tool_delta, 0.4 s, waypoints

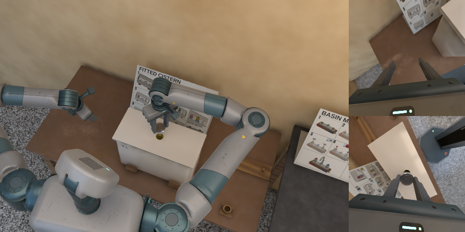R -8 1276 723, 0 100 0, -86 0 -52, 46. L -335 1374 850, 8 92 38, 71 22 -68, 83. Base. Camera 1643, 3 85 52, 100 -4 0

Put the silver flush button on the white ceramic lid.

R499500514500500499491 B500500500
